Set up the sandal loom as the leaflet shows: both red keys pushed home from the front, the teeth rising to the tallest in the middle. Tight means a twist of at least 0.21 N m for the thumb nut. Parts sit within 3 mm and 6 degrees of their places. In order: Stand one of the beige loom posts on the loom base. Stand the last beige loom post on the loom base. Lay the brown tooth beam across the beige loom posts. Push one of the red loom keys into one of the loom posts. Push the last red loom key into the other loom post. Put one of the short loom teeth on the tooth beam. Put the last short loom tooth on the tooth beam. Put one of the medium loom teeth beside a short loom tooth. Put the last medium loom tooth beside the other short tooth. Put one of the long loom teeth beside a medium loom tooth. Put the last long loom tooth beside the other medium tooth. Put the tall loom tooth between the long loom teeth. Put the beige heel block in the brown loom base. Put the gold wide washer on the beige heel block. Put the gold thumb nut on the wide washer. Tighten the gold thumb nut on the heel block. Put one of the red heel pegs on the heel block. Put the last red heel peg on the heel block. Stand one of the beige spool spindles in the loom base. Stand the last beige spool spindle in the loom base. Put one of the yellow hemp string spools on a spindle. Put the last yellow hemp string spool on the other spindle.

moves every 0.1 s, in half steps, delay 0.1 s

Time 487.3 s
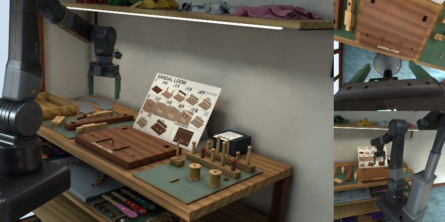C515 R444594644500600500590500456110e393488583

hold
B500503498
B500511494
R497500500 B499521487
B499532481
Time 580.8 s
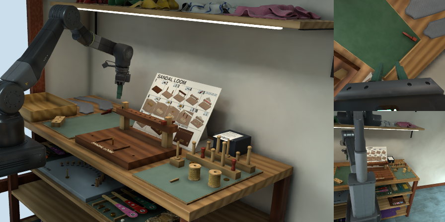C515 R445623764491599507496492600034e394522697

R469530562494438498500
R469532564494438498500
R469534569494438501500
R465534574494438501500
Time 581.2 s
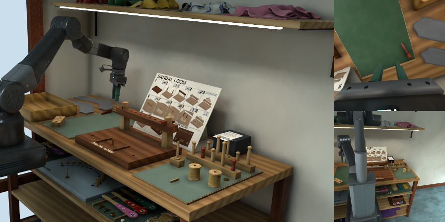C515 R438630777490600498451497587034e392535709

R465536574494442501500
R469530562496454499500
R478524546497470500500
R486514529499484502500
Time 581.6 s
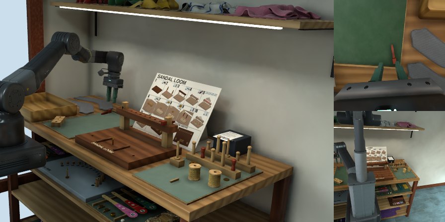C515 R431638793493599489421501561034e388556723

R491510518500494500500
R496502509
hold
R500498497
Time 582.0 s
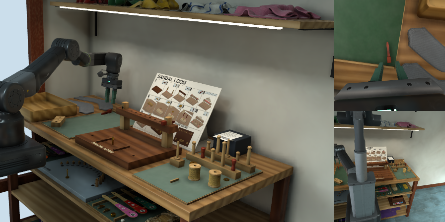C515 R430639796493599489419501559034e387560725

hold
R500502497
R498516499
R497534498500498503500
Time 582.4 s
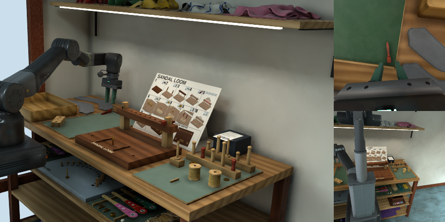C515 R429641796493599489419501559034e387561725

R498544496
R498540496
R500530497
R500520497
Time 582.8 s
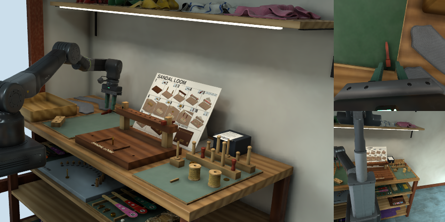C515 R429649796492599489419500558034e388564726

R500510497
R500504497500500500466
R500502497
hold
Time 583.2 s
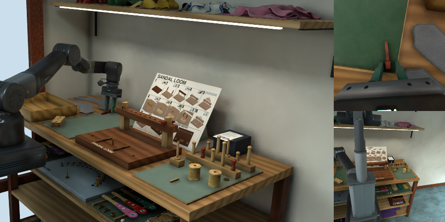C515 R429652796492599489419500558034e388566726

hold
R500498497
hold
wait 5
R502498494
